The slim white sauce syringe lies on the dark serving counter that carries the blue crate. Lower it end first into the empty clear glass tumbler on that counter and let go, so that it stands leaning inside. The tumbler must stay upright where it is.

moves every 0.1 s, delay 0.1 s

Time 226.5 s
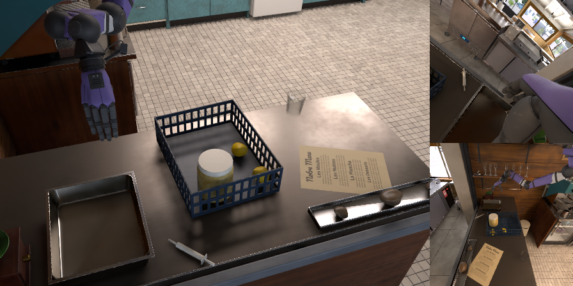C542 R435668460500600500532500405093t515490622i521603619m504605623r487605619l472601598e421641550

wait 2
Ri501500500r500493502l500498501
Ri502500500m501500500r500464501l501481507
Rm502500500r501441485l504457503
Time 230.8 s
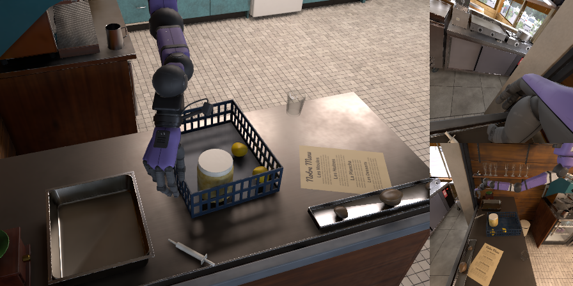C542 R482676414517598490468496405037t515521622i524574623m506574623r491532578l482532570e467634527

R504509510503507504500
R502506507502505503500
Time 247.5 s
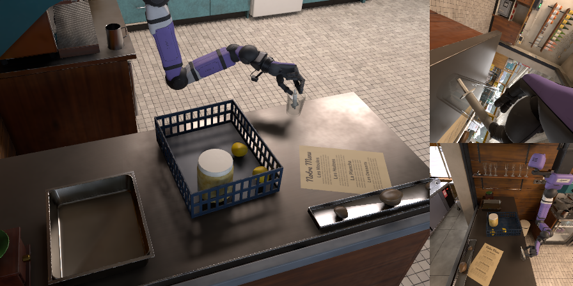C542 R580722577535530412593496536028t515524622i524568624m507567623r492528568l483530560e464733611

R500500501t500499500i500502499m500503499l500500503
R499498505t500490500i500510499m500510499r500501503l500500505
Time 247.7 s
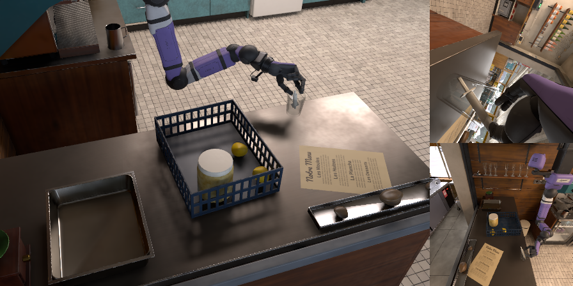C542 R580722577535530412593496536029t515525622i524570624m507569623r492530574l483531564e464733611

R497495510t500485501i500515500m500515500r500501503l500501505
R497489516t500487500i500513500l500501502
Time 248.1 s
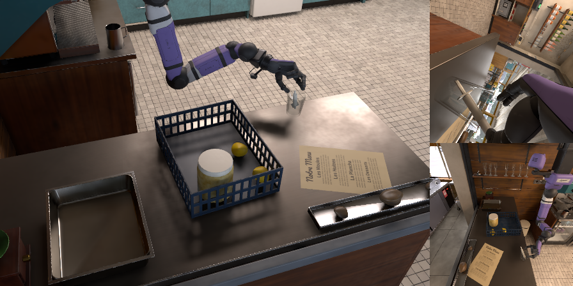C542 R579720581536530412593496536055t515513622i524583624m507582623r491531578l482532569e465733612

R504472525
R506470522
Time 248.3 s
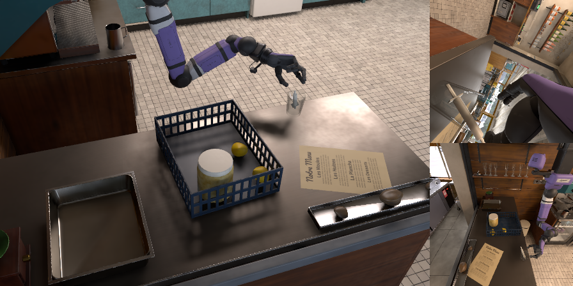C542 R579716586536530412593496536059t515510622i524585623m507584623r491531578l482532569e469732614

R508472518
R507478513
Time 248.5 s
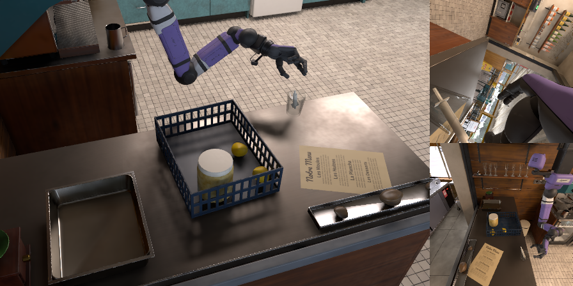C542 R580709591536530412593496536060t515510622i524585623m507585623r491531578l482532570e474730618

R505484509
R503491504
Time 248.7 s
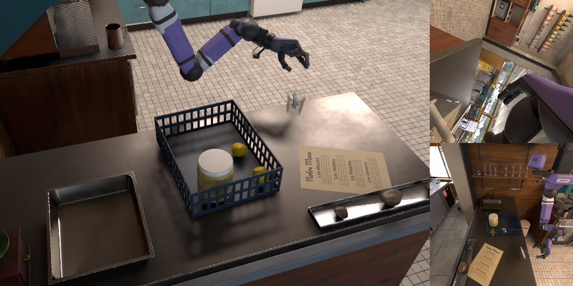C542 R581705594536530412593496536060t515510622i524585623m507585623r491531578l482532570e479728621

hold
hold
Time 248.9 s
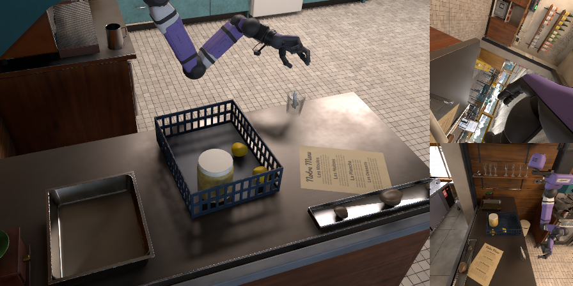C542 R582702595536530412593496536060t515510622i524585623m507585623r491531578l482532570e481727623

hold
hold
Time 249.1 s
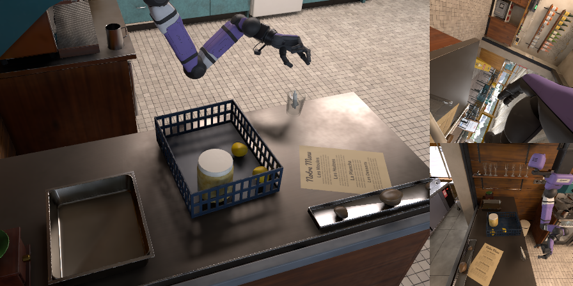C542 R582702595535530412593496536060t515510622i524585623m507585623r491531578l482532570e482727623

hold
hold
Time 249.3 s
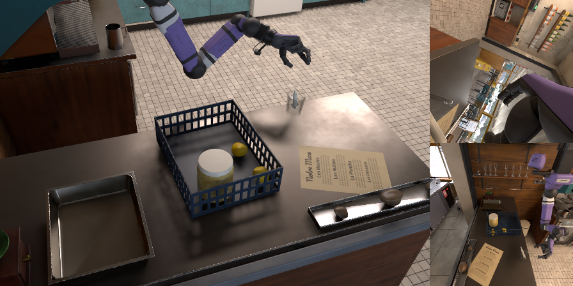C542 R582702595535530412593496536060t515510622i524585623m507585623r491531578l482532570e482727623

hold
hold
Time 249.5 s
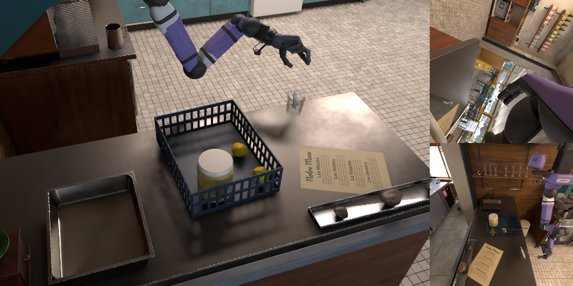C542 R582702595535530412593496536060t515510622i524585623m507585623r491531578l482532570e482727623

hold
hold
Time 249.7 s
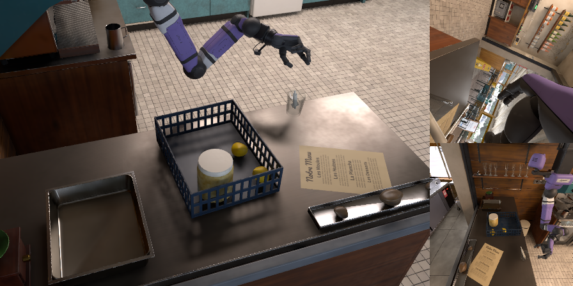C542 R582702595535530412593496536060t515510622i524585623m507585623r491531578l482532570e482727623

done
